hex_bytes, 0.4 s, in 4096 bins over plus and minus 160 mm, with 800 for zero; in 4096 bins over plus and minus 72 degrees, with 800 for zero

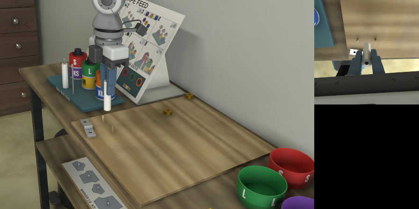R -97 376 821, 0 100 0, 61 0 -80, 18. Camera 1319, 3 45 89, 100 -7 0

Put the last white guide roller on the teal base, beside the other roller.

8223B76BD800800800E4D
